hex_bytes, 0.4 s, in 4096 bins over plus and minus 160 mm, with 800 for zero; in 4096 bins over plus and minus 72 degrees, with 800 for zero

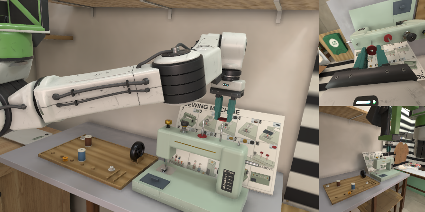R 223 242 776, 0 100 0, -86 0 50, 29. Base. Camera 540, 2 27 96, 100 -6 0

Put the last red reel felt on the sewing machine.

7FF7F996E800800800C78800800800
